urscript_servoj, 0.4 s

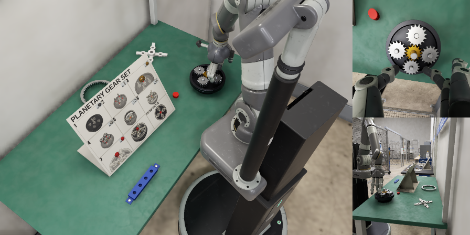R joints 8 15 -20 133 -1 39 22, 401 -171 107, 0 0 -100, 39 -92 0, 59, tips 0 -42 175, 30 108 170, 0 40 178, -30 103 173. Torso joints 797. Base. Camera -269 623 1199, 45 -37 -82, -65 -76 -1
servoj([0.1365, 0.2537, -0.3528, 2.3143, -0.0188, 0.6880, 0.3781])
rq_move(156)
set_thumb([0.000, -0.042, 0.175])
set_index([0.030, 0.108, 0.170])
set_middle([0.000, 0.040, 0.178])
set_ring([-0.030, 0.103, 0.173])
set_torso([0.797])
set_base([0.000, 0.000, 0.0000])

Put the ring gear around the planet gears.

servoj([0.0036, 0.2998, -0.3386, 2.1476, -0.0739, 0.8369, 0.6044])
rq_move(137)
set_thumb([0.000, -0.048, 0.176])
set_index([0.030, 0.123, 0.158])
set_middle([0.000, 0.046, 0.178])
set_ring([-0.030, 0.124, 0.158])
set_base([0.000, 0.000, -0.0001])
